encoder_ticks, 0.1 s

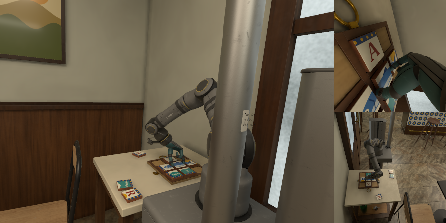R joints 33 56 42 92 111 -90 -66, 433 -118 26, -46 -2 -89, 4 -100 0, 34, tips 14 8 104, 13 70 105, 6 38 52. Torso joints 532. Base. Camera -251 393 405, 84 -52 -15, -52 -85 8
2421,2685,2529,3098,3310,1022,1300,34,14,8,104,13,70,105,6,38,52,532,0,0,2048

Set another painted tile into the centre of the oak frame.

2427,2678,2530,3113,3311,1026,1304,19,11,20,103,14,58,104,6,38,52,532,0,0,2048
